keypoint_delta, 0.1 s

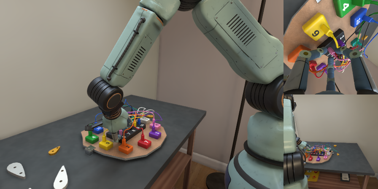R -77 318 587, 7 78 62, 7 -62 78, 25, tips 0 -19 146, 18 11 147, -18 10 147. Base. Camera 1143, 1 27 96, 100 -3 0

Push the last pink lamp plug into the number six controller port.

R499481492499503497500497504t500498501i499499500m502499500
